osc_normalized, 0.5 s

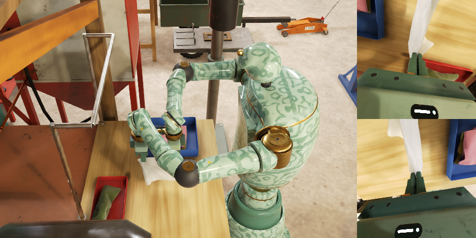R 415 93 157, 0 0 -100, 4 -100 0, 3. L 539 99 156, -1 0 -100, -4 100 0, 2. Base. Camera 403 1072 1235, 0 -75 -66, -100 1 0

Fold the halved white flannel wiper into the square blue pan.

[0.045, -0.229, 0.170, -0.061, -0.015, 0.353, 1.00, 0.001, -0.105, 0.175, -0.061, -0.017, 0.363, 1.00, 0.000, 0.000, 0.000]
